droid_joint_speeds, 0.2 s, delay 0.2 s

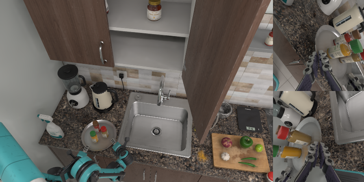R joints 28 10 157 52 73 -9, 443 -182 114, 61 53 -59, -17 -64 -75, 4. L joints -59 6 159 -51 71 142, 364 -14 112, 79 10 -60, 60 -32 73, 4. Torso joints 124. Camera -171 -506 1485, 61 15 -78, 20 -98 -3

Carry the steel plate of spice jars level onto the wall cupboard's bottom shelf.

[0.00, 0.01, 0.02, 0.00, 0.00, 0.00, 1.00, 0.00, 0.02, 0.02, 0.00, 0.00, 0.00, 1.00, 0.093]
